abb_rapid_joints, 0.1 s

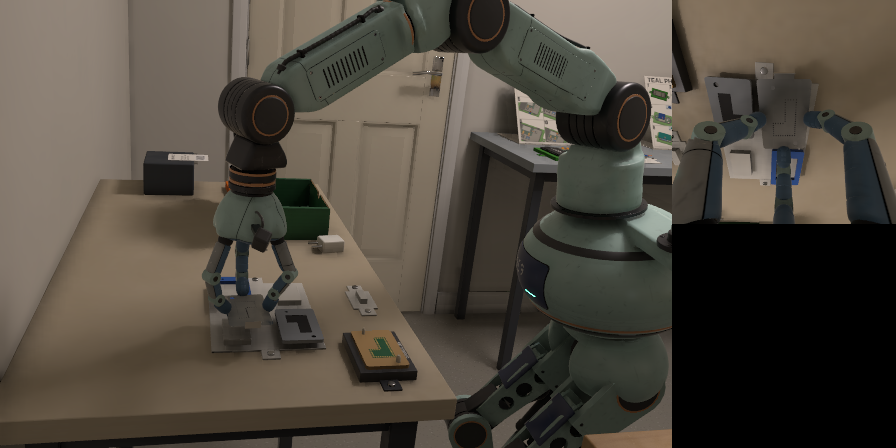R joints -29 54 56 -6 62 49, 562 316 57, 1 0 -100, 95 -31 1, 49, tips 0 -32 146, 29 17 147, -28 16 146. Torso joints 249. Camera 519 1129 439, -8 -95 -32, -100 6 8
MoveAbsJ [-28.6,53.6,56.4,-5.5,61.6,48.8], vmax, fine, tool0;
g_MoveTo 48.6;
Set_thumb [0.0,-31.5,146.3];
Set_index [28.9,17.2,146.6];
Set_middle [-27.6,15.6,146.5];
Set_torso [248.8];

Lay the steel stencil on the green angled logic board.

MoveAbsJ [-30.1,50.4,62.6,-5.7,58.6,30.0], vmax, fine, tool0;
g_MoveTo 33.7;
Set_thumb [0.0,-27.0,145.2];
Set_index [21.6,12.7,145.0];
Set_middle [-21.9,12.6,144.8];
